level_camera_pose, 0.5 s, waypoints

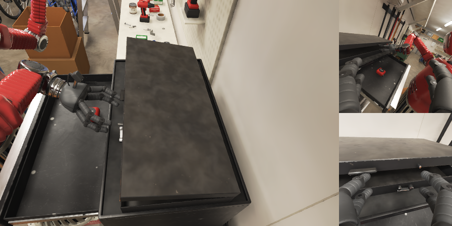R -145 493 403, 90 42 -14, -10 -11 -99, 99, tips 17 -57 147, 18 58 146, -18 58 146, -18 -58 146. L -455 355 841, 44 10 -89, -81 -39 -44, 126, tips 18 74 147, 18 -74 147, -18 -74 147, -18 74 147. Camera 684, 6 77 64, 100 -7 0
R464623351590542486490489401099t500500500i500500500m500500500r500500500 L386589460544510411419461456126t500500500i500500500m500500500r500500500

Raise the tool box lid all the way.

R475597352595529488491490401101t503498500i500500501r500500501
